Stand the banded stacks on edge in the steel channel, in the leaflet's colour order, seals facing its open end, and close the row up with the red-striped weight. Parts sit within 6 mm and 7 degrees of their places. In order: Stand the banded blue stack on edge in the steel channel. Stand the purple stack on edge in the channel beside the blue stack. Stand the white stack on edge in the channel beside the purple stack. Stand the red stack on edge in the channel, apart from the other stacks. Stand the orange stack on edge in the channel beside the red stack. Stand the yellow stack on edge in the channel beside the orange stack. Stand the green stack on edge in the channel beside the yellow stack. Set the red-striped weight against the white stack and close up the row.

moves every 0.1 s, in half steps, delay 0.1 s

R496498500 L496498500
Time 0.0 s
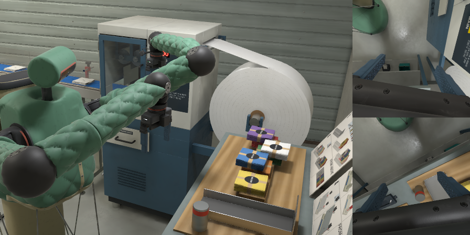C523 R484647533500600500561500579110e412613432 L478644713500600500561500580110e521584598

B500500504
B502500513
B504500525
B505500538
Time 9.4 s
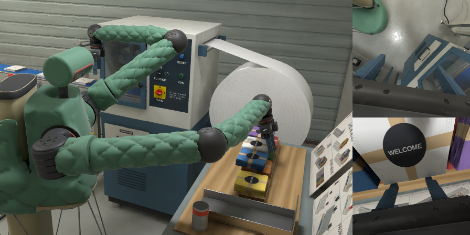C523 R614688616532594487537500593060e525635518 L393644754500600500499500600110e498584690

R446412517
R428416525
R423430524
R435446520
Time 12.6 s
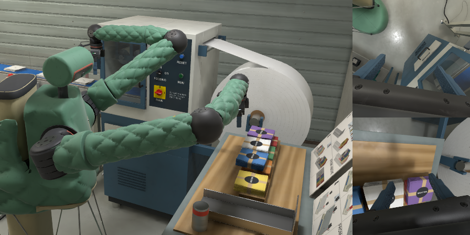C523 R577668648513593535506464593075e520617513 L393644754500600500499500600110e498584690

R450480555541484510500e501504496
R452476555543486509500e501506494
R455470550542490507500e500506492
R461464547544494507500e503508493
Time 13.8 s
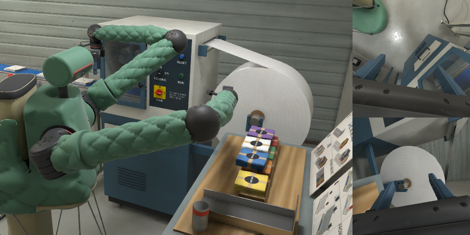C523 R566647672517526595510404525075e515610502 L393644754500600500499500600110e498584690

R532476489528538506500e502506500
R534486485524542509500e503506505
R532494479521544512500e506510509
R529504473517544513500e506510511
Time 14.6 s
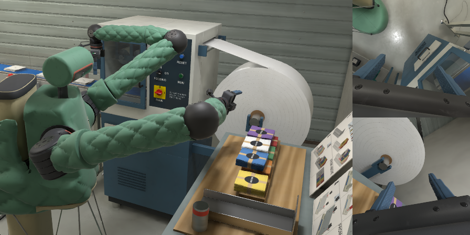C523 R578648663566510575527405488075e515608503 L393644754500600500499500600110e498584690

R511536445501548514500e505500522
R505538438499546513500e503500522
R498540433496544511500e502500520
R494542432494544509500e505500522
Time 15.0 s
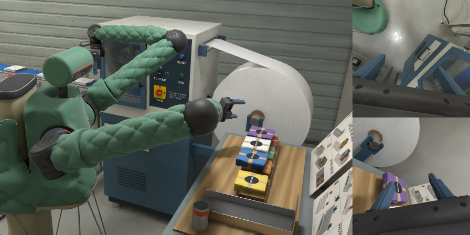C523 R580657651586516549531407477075e515607506 L393644754500600500499500600110e498584690

R489540429490544510500e505498522
R483540428488542509500e504500520
R477536427488540509500
R473534428487538507500
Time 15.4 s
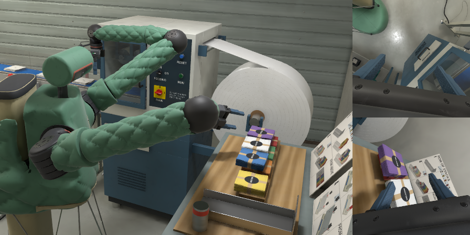C523 R577666637595525520530408475075e515605508 L393644754500600500499500600110e498584690

R471528430485534507500
R470524433485532505500e505506513
R468518437485530505500
R469516441485528505500
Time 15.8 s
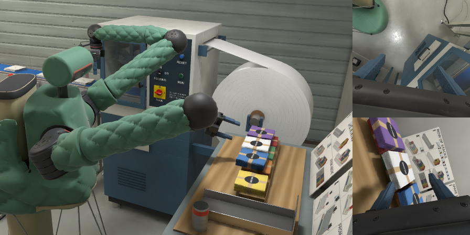C523 R571672622595531494529407477075e514604510 L393644754500600500499500600110e498584690

R469510449484524503500
R467508452486522503500e505506513
R471504457488518502500e504508509
R476504462488516502500e504508509
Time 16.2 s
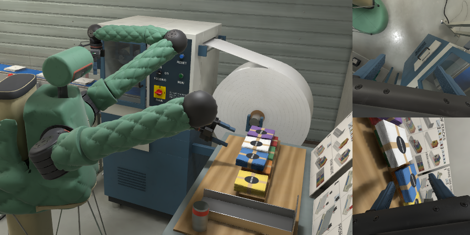C523 R564675612591532475528406482075e514602512 L393644754500600500499500600110e498584690

R477502468490514502500
R480500474492512502500
R485498479494510501500
R489498486494506501500
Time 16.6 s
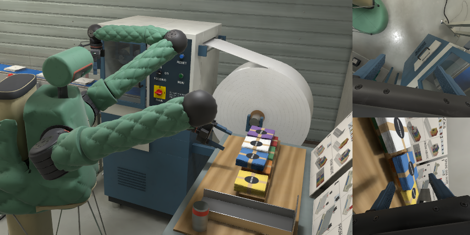C523 R560676606588531464528405487075e514602513 L393644754500600500499500600110e498584690

R492498491498504500500
hold
hold
hold
R507506494497500496500e498492519
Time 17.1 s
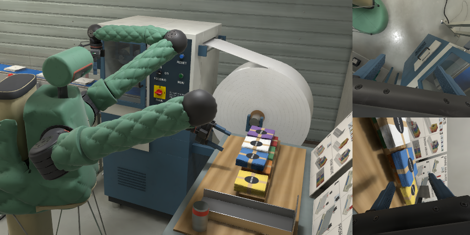C523 R559676605587531462528405487075e514602513 L393644754500600500499500600110e498584690

R518514490496500491500e492478532
R534524485495500487500e499490535
R541530481495502485500
R546536478492502483500
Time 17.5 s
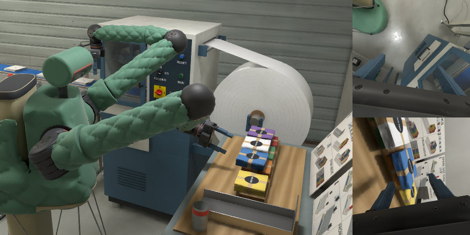C523 R563679603589525461523403490075e513598518 L393644754500600500499500600110e498584690

R545530480493500485500
R543518481496500491500
R537508480
R529502484500500498500
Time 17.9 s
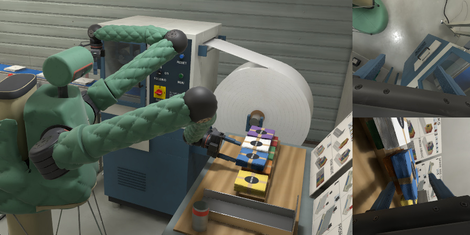C523 R573686599590515459513401494075e515602520 L393644754500600500499500600110e498584689

R522498487500500498460
R511496494500500500460
R502494498500500500460
R498496498502500500462
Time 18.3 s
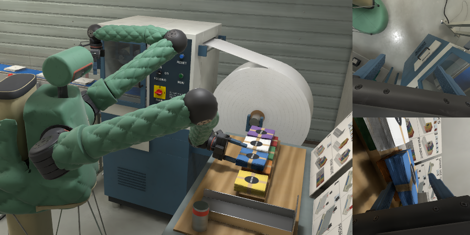C523 R578687597590514459513401495065e515603519 L393644754500600500499500600110e498584690

R498496498
hold
hold
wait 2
R496484499
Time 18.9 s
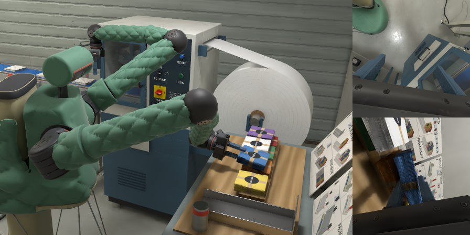C523 R578686597590514459512401494031e515603519 L393644754500600500499500600110e498584690

R492464500
R488436502
R484414501502500500500
R478404490518504500500
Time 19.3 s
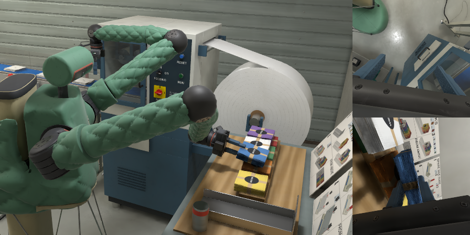C523 R577680597590514459513401494031e513599517 L393644754500600500499500600110e498584690

R473410477537506500500
R469434461555510501500
R472456453567516500500
R473472448572518501500
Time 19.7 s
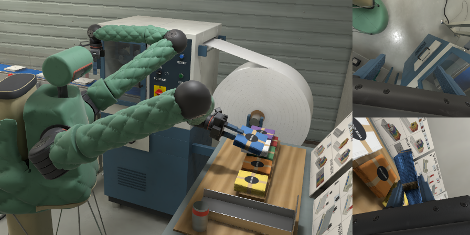C523 R572663594588524460512405470031e508594503 L393644754500600500499500600110e498584689

R471474449574520503500
R471472449572524503500
R471472451569528506500
R473474450569530506500e485552419
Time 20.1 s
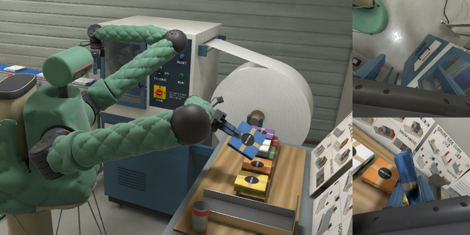C523 R566658584582545466505434425031e506604480 L393644754500600500499500600110e498584690

R475476450565532507500e482548426
R477480448563536509500e482548432
R479480447562540512500
R481482447560544512500
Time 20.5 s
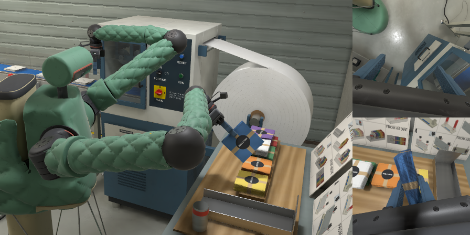C523 R560653573573564474486477404031e501613463 L393644754500600500499500600110e498584690

R483482446558546512500
R483484446554548515500
R484484444555552517500
R488488443551554520500e474534452
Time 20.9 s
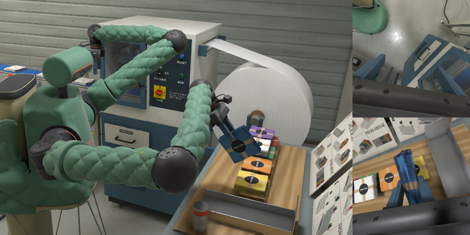C523 R557650563559579483454515412031e495622451 L393644754500600500499500600110e498584690

R490490441547556521500
R490490443543556522500
R492492442542558524500
R495494440538562527500
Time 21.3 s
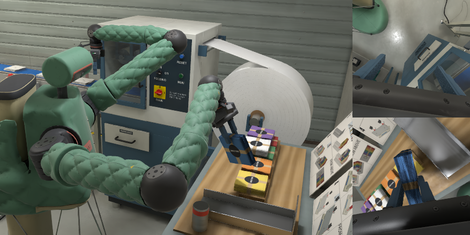C523 R554648551542590493422532446031e488629441 L393644754500600500499500600110e498585690

R497496437534562527500e472520465
R499496435530560528500
R501494426529562529500
R504498413525562532500
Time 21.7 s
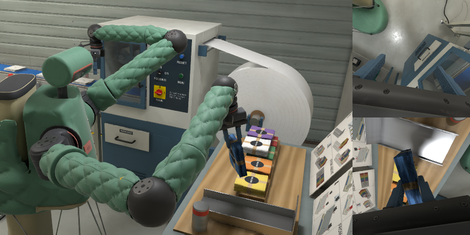C523 R554648538523597504403523495031e481633432 L393644754500600500499500600110e498584690

R507504407523558530500
R506538431515540521500e469530468
R501570467506520511500e481530479
R499584494
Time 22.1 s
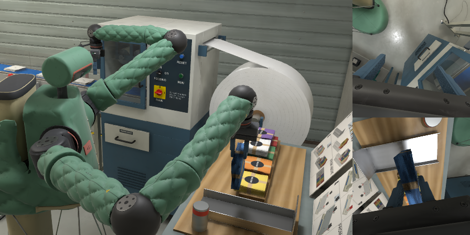C523 R555651521507599514406501535031e473639424 L393644754500600500499500600110e498584690

R498578502
R496558503
R498534500
R498512500
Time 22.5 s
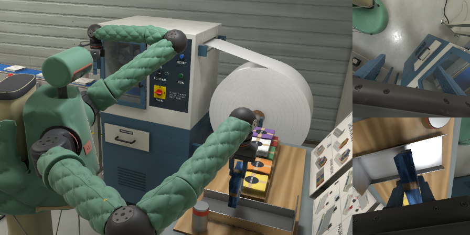C523 R555668520506599514407500537031e470646421 L393644754500600500499500600110e498584690

hold
hold
hold
hold
hold
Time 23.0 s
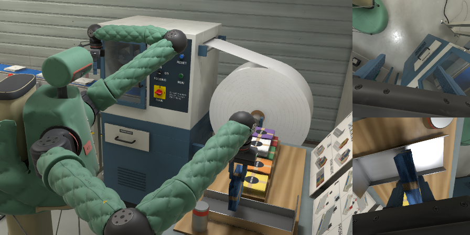C523 R555669520506599514407500537031e470646421 L393644754500600500499500600110e498584690

R497496505
hold
R499496504
hold
hold
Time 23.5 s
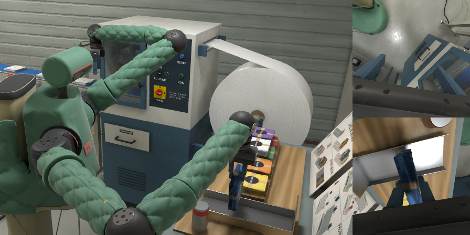C523 R555669520506599514407500537031e470646421 L393644754500600500499500600110e498584690

R496504501500502500500
R496510501
R498518500
R498520498
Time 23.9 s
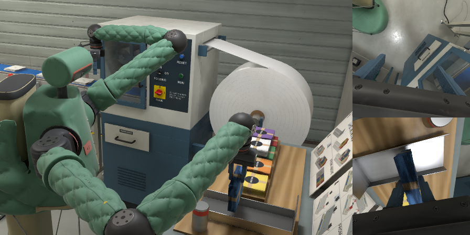C523 R555671520506599514407500538031e470647421 L393644754500600500499500600110e498584690

R494520493
R493514487496500501500
R496512493494500501500
R503514504491500504500
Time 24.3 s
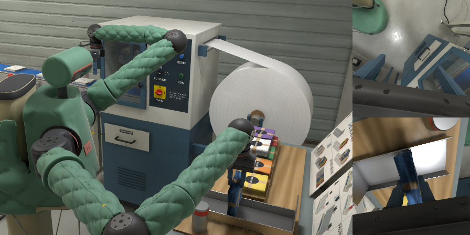C523 R554676519505599513407500538031e469649420 L393644754500600500499500600110e498584690

R509524512485500505500e537492529
R512530516481500506500
R511526514485500505500
R506518511491500504500
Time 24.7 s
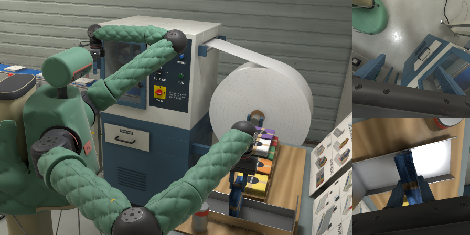C523 R556681521501600503407500538031e474648424 L393644754500600500499500600110e498585690

R503510505
R500504502500500500510
R498500500502500500506
hold
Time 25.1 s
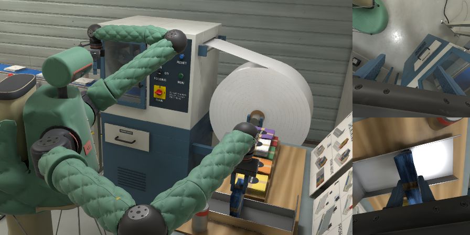C523 R558684521500600500407500538040e477648426 L393644754500600500499500600110e498584690

hold
hold
R498496500
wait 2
R496484501
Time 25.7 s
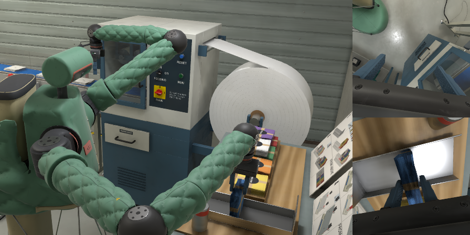C523 R558684522500600501407500538037e477648426 L393644754500600500499500600110e498584690

R494468501
R493446504
R490434512498496498538
R492434540494478493500e529466531
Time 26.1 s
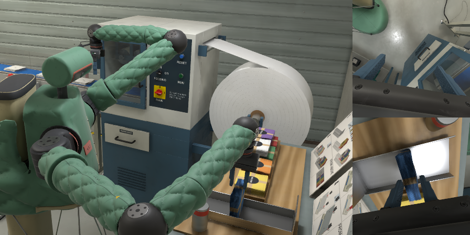C523 R557677522500600501407500538037e477646426 L393644754500600500499500600110e498584690

R497444572489460486500
R502462598484446481500
R505474613481436479500
R506482617479432480500e568476582
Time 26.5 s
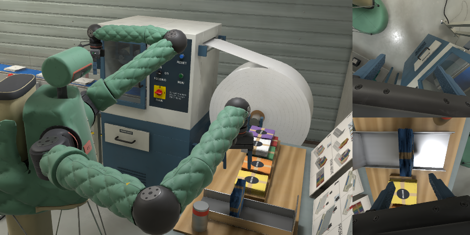C523 R557667537511599493401511507075e485639434 L393644754500600500499500600110e498584690

R506482615477432480500e566470588
R507484613474434483500e562470591
R507486613472436483500e559470596
R510490614468436484500e556468603
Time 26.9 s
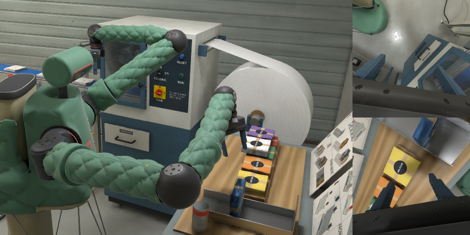C523 R560664562529595485412520457075e499633451 L393644754500600500499500600110e498584690

R513492610466440485500e550468604
R515496609463440487500e547468609
R515496609461440488500e542468614
R517502609457442489500e536468615
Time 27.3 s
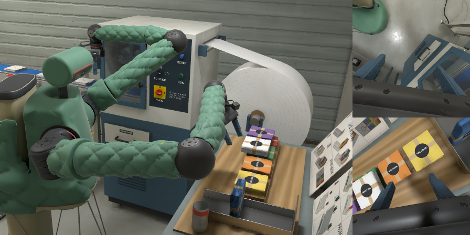C523 R564663586545586477442509419075e510624473 L393644754500600500499500600110e498584690

R519504608455444489500e530464622
R522506606453448491500
R522510606449448492500
R524514605447450493500
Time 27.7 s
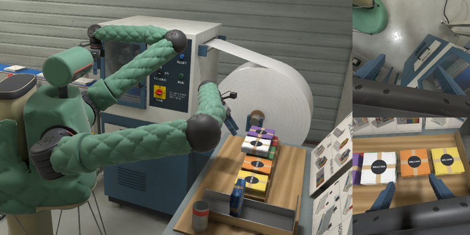C523 R569665609560574471478480404075e516616497 L393644754500600500499500600110e498584690

R526518605446452495500
R528520604444456495500
R530522602442460496500e495482642
R530524604440462496500e489488650
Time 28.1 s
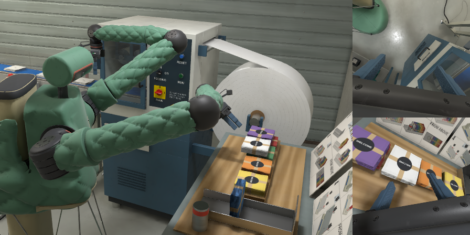C523 R576670631572560465508443418075e518610524 L393644754500600500499500600110e498584690

R532524602438464497500e483498651
R531528598438468499500
R530528596438470499500
R528522582447476499500
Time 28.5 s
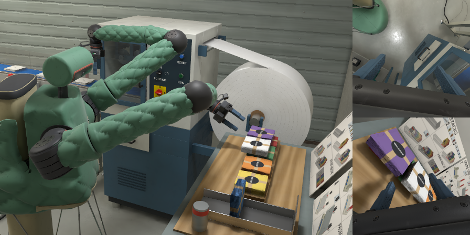C523 R583676653581543461524414456075e515607554 L393644754500600500499500600110e498584689

R522518567457480499500
R515510542471486500500
R507506523484492499500
R504500509494496499500
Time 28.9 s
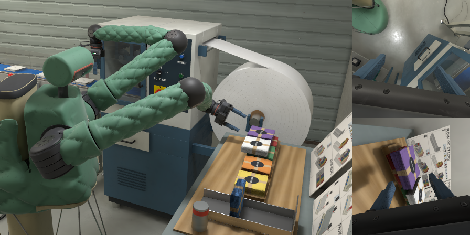C523 R588680666586532461528405486075e511610574 L393644754500600500499500600110e498584689

hold
hold
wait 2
R497496496
R496498493
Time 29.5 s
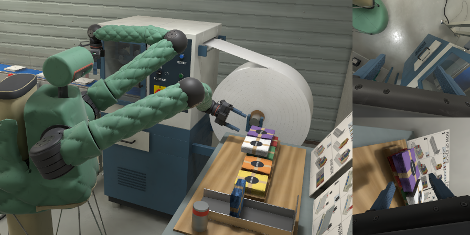C523 R589680667587531461528405487075e511611576 L393644754500600500499500600110e498584689

hold
hold
hold
R509504494497500495500
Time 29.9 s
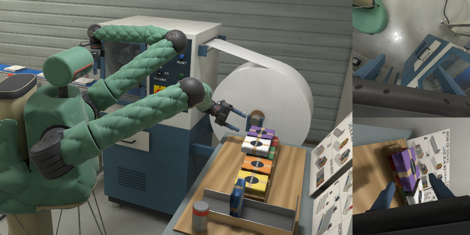C523 R588680666587531461528405487075e511610575 L393644754500600500499500600110e498584689

R520512488495500487500
R531522483492500481500
R539526480491500477500e517562515
R541520479492500483500e521564504
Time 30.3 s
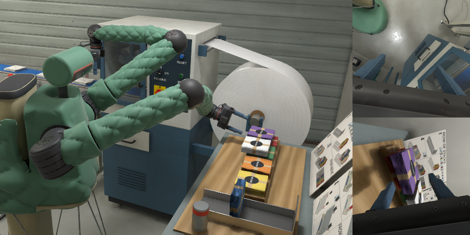C523 R593683664589523460521403491075e511613577 L393644754500600500499500600110e498584689

R541512479496500491500
R531498483
R522496487500500498460
R511494492500500500460
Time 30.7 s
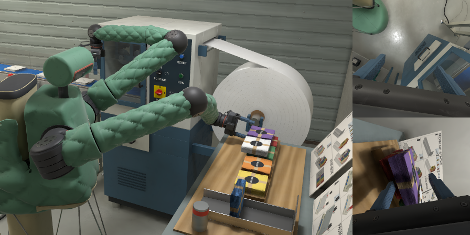C523 R601687661590514460513401495075e514620576 L393644754500600500499500600110e498584689

R503496495500500500460
hold
R498496498502500500473
R498496498
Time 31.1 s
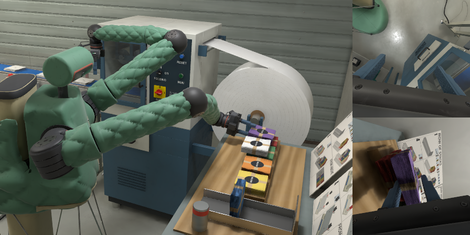C523 R603686660590514459513401495035e514620575 L393644754500600500499500600110e498584689

R497496496500500500500
hold
R498496498500500500496
hold
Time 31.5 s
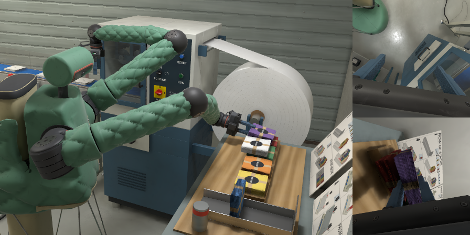C523 R603686660590514459513401494031e514620575 L393644754500600500499500600110e498584689

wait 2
R496482499
R492462500
R488432501
R481410498504502499500
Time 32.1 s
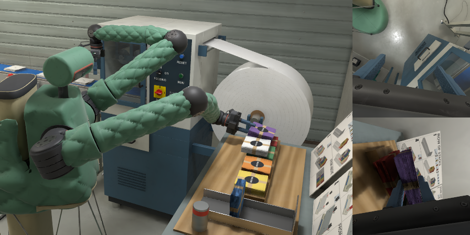C523 R602682660590514460513401495031e513616574 L393644754500600500499500600110e498584689

R469406478520504500500
R458412456539506500500e505456436
R454434426557512500500
R449456413569516500500
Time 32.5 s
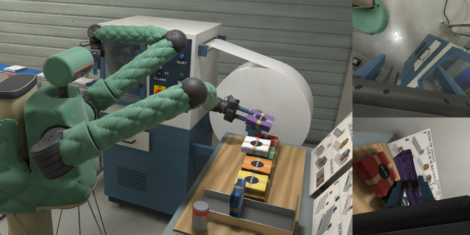C523 R596666657589520460513403480031e513607565 L393644754500600499499501600110e498584689

R449470404575520498500
R449474404576522500500
R447474403574524501500
R447472403574528503500
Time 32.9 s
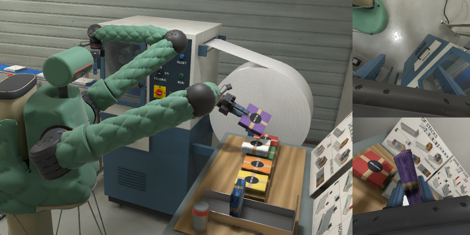C523 R585658639585539464506425434031e517606537 L393644754500600500499500600110e498584689

R449474404571532506500e511542379
R451478402571536506500e504540383
R453480402567538506500e489514390
R455482401565542509500e485518391
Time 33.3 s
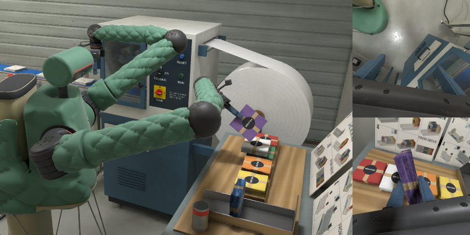C523 R574653619577557472489469406031e518612509 L393644754500600500499500600110e498584690

R455480401566546511500e485536391
R456486399564548513500e483548389
R462486398558548514500e467518392
R464488399556552515500e464516395
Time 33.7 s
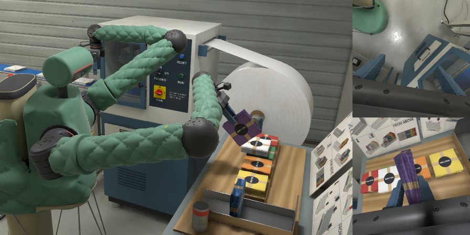C523 R565650599566572480459512409031e513617485 L393644754500600500499500600110e498584690

R462488400554554515500e464534399
R466492399551556518500e465548403
R470494398547558521500e462550406
R471494394546560523500e456550405
